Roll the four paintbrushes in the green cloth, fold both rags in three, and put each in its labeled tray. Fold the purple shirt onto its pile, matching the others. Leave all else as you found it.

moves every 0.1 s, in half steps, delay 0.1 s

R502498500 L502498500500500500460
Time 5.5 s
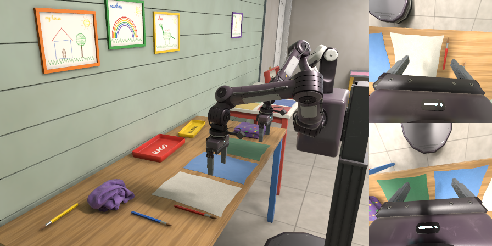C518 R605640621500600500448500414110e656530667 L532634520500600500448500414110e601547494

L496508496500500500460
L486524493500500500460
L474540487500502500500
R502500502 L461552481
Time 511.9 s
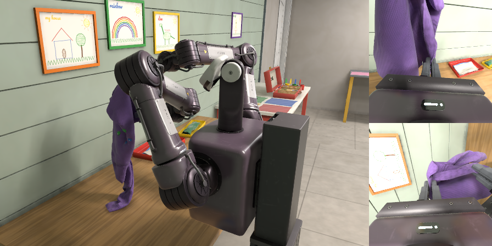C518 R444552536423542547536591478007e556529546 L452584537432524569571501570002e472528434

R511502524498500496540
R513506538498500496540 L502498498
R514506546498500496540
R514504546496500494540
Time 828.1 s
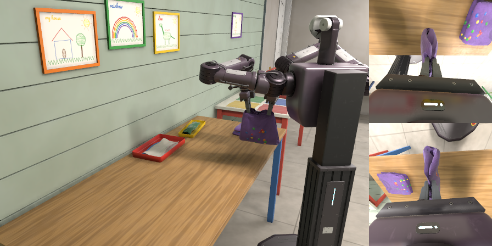C518 R618617656493598520454514413006e690524661 L593617670521598505547485587006e530553609

B554498500
B552498500
B551498500
B549498500
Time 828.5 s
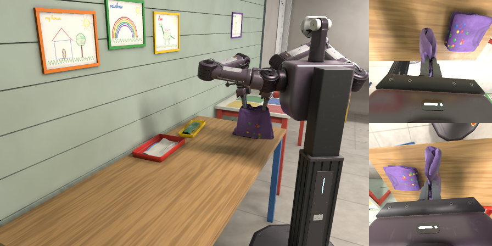C518 R617617680493598520454514413006e689524684 L592617693521598505547485587006e529553633

B546499500
B542499500
B538499500
B534498500
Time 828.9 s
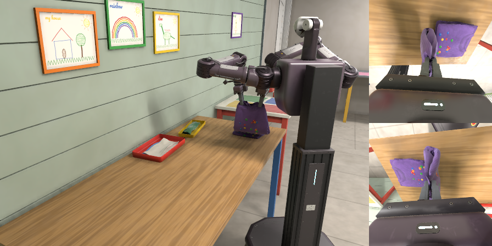C518 R616617700493598520454514413006e688524705 L591617713521598505547486587006e529553653

R504498496 B529499500
B524499500
B519499500
B514499500
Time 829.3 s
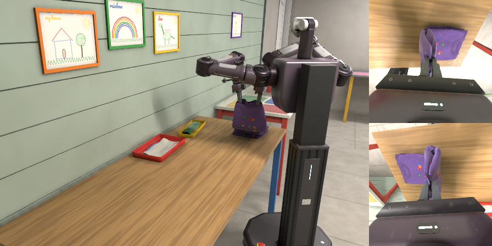C518 R616617712493598520454514413006e688524718 L591617725521598505547486587006e528553666

B508500500
hold
hold
hold
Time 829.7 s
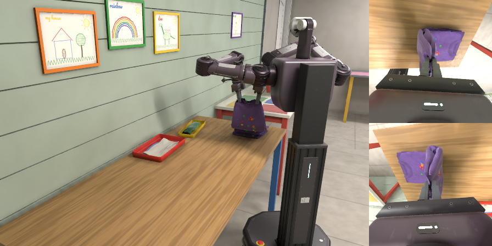C518 R616617715493598520454514413006e688524722 L591617728521598505547485587006e528553670

hold
hold
hold
hold
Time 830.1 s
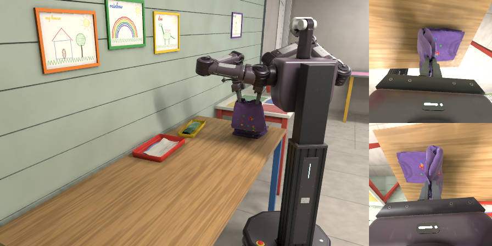C518 R616617715493598520454514413006e688524722 L591617728521598505547485587006e528553670

hold
hold
hold
hold
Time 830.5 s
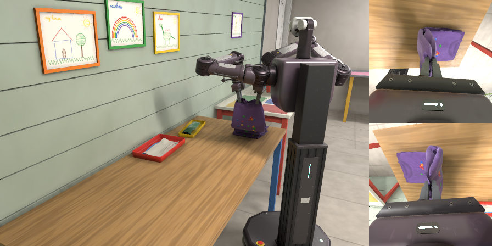C518 R616617715493598520454514413006e688524722 L591617728521598505547485587006e528553670

R498506502498500502500 L498506502498500502500
R494514506496500502500 L494514506496500502500
R494522510494502502500 L496520510494500504500e507482520
R496524512494502504500 L501524514492500504500e511474530
